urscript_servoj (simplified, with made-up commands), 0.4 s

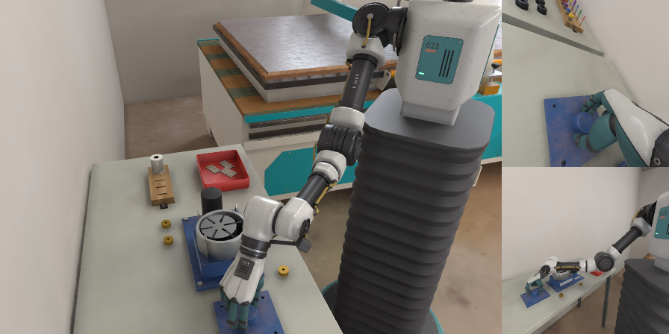R joints 37 -3 52 -1 -52 -3, 640 -197 26, 0 0 -100, 100 7 0, 42, tips 15 18 125, 24 75 126, 6 75 125, -10 40 66, -22 39 59. Torso joints 457. Base. Camera 1114 103 754, -72 -44 -53, -52 86 -1
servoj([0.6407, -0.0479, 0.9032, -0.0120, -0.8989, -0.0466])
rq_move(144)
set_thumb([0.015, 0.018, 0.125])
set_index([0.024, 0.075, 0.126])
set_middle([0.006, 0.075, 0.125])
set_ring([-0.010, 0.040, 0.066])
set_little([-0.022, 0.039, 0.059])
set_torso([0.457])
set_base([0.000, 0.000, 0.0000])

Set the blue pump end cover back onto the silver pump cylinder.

servoj([0.6441, -0.0477, 0.8908, -0.0122, -0.8893, -0.0462])
rq_move(205)
set_thumb([0.016, 0.035, 0.121])
set_index([0.023, 0.064, 0.124])
set_middle([0.006, 0.065, 0.123])
set_ring([-0.010, 0.040, 0.064])
set_little([-0.021, 0.039, 0.059])
set_base([0.000, 0.000, -0.0002])
